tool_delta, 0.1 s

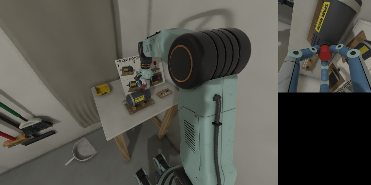R 39 413 503, 1 100 -1, -39 1 92, 22, tips 0 -18 146, 17 11 146, -16 10 146. Base. Head -32 43. Camera 558, 0 68 73, 100 0 0

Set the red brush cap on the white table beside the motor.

R501500497499500451502t500532479i465478469m537479467 B500500500
